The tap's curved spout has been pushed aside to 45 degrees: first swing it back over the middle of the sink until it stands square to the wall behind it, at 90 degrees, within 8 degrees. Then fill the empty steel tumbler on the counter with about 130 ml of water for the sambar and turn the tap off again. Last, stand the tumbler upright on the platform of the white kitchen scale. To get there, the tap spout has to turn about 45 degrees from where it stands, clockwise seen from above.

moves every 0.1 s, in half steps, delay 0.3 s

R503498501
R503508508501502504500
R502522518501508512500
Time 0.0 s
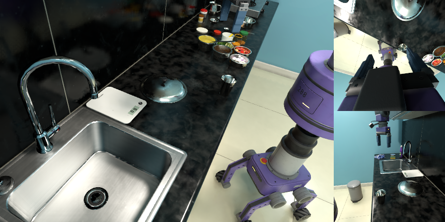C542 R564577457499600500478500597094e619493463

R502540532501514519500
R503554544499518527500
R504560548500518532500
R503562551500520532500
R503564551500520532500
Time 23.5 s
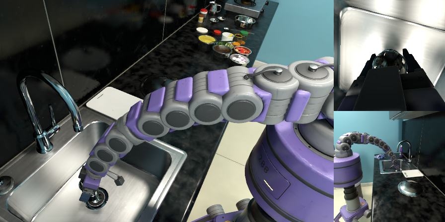C542 R446707363466594501503500600073e504600357

hold
hold
R503498501
Re498506504
Re497502509
Re496502512
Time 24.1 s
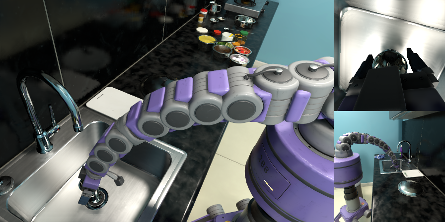C542 R446707363466594501503500600094e504600357

hold
Re498504511
R506482498
R514462500
R523436499
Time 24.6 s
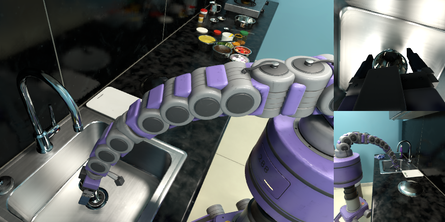C542 R446707363466594501504500600094e504600360

R533414499501500502500
R546408500501502504500
R553412503501502509500
R557416510499502513500
R558416514500504517500
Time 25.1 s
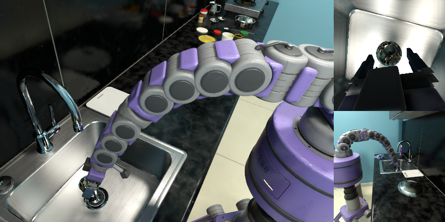C542 R453690363463593501504500600094e506579361

R546414529503506522460
R521418539505506528460
R494426548504508531460
R471432553504510534461
R453440556505510535500
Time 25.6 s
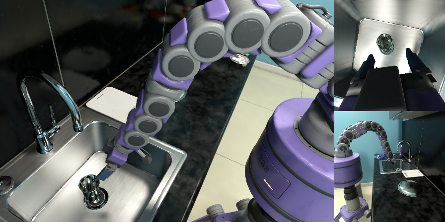C542 R465668369446584504508500600081e516558363

R445446559505508535500
R440448558505508535500
R432448556503508537500
R422450553502506535500
R414450548501506533500
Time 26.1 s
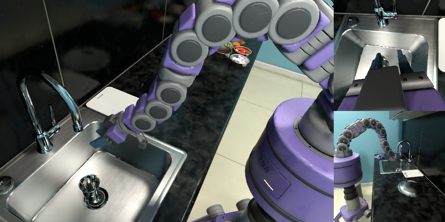C542 R452653384424563512516500599042e519556371

R413456542500504532500
R409462537500504529500
R418476529500502522500
R429486517501500516500
R441502509500500510500
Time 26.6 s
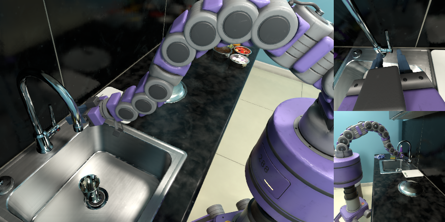C542 R429642397410540516520505598042e514564380

R445510504
R449510503
R458512502
R470506499
R486502497
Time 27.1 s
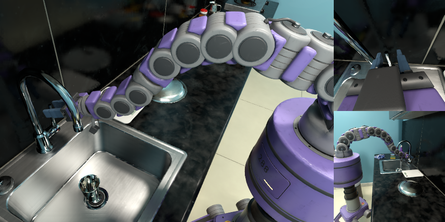C542 R412643400407533516519507598042e508576382

hold
hold
R503496501500500500460
R502496499500500500460
R503496498500500500462
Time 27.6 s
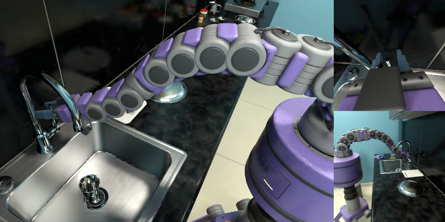C542 R407644400407533516520507598042e507580382

R503496498
hold
hold
hold
hold
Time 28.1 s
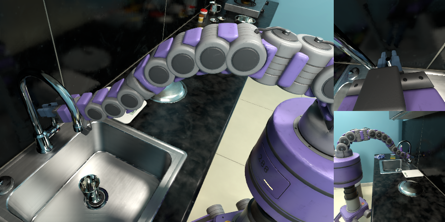C542 R407644400407533516519506598016e507580382

R508494497504500509500
R514492495508500516500
R517492493511500524500
R520494491512500525500
R519494492511502524500
R517496493509502520500
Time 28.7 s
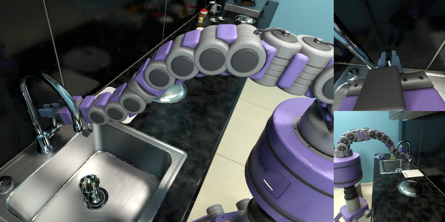C542 R409643399404522518519503598016e508583380

R512498497506500513500
hold
hold
hold
hold
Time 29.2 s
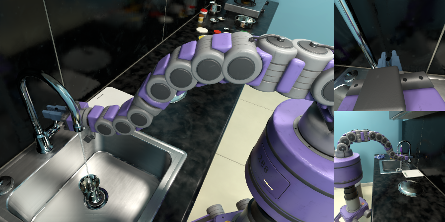C542 R412643397402507519519499598016e509590379

hold
hold
hold
hold
hold
